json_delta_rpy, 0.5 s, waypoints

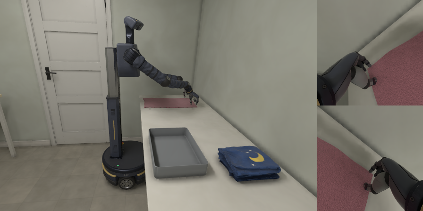R 680 4 35, 0 0 -100, 100 0 0, 22, tips 15 21 124, 15 73 125, 6 44 74, -10 40 66, -21 39 60. L 677 244 34, 0 0 -100, -100 0 0, 23, tips 15 -20 124, 15 -73 126, 7 -44 74, -10 -40 66, -22 -39 60. Base. Camera 118 -1544 592, 12 93 -35, 99 -11 4

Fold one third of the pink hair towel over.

{"right": {"position": {"x": 2.1, "y": 0.2, "z": -15.8}, "thumb": {"thumb_x": 0.5, "thumb_y": 0.2, "thumb_z": 0.0}, "index": {"index_x": -0.3, "index_y": 0.2, "index_z": 0.0}, "middle": {"middle_x": -0.1, "middle_y": 0.4, "middle_z": 0.1}, "ring": {"ring_x": -0.1, "ring_y": 0.1, "ring_z": 0.2}, "little": {"little_x": 0.7, "little_y": 0.0, "little_z": -0.4}}, "left": {"position": {"x": 0.9, "y": -0.5, "z": -15.2}, "thumb": {"thumb_x": -0.6, "thumb_y": -0.2, "thumb_z": 0.1}, "index": {"index_x": 0.5, "index_y": -0.2, "index_z": -0.5}, "middle": {"middle_x": -0.1, "middle_y": -0.1, "middle_z": -0.5}, "ring": {"ring_x": -0.1, "ring_y": -0.1, "ring_z": 0.6}, "little": {"little_x": 0.2, "little_y": -0.1, "little_z": 0.0}}}
